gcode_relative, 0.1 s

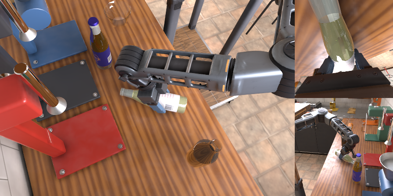R 441 -486 26, 28 36 -89, -79 61 0, 60. Camera 668 -671 706, -35 19 -92, 42 91 3

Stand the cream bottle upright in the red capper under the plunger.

G91 G1 X0.0 Y-0.1 Z0.0 A0.3 B0.1 C0.0 S50.3
